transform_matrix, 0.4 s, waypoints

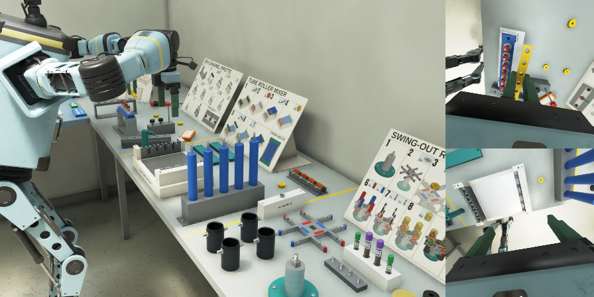R 395 -366 1093, 0 0 -100, 0 -100 0, 110. L 456 276 987, 0 1 -100, 100 -5 0, 15. Base. Camera -63 -1651 1508, 42 82 -38, 89 -45 0
right matrix: 1.000 0.000 -0.002 0.395 0.000 -1.000 0.001 -0.366 -0.002 -0.001 -1.000 1.093; gripper: 0.110
left matrix: 0.048 0.999 0.000 0.456 0.999 -0.048 0.006 0.276 0.006 0.000 -1.000 0.987; gripper: 0.015
base: 0.000 0.000 0.000

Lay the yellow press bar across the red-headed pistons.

right matrix: 1.000 0.000 -0.002 0.396 0.000 -1.000 0.001 -0.366 -0.002 -0.001 -1.000 1.093
left matrix: -0.014 1.000 -0.001 0.447 1.000 0.014 0.007 0.267 0.007 0.000 -1.000 0.983; gripper: 0.000
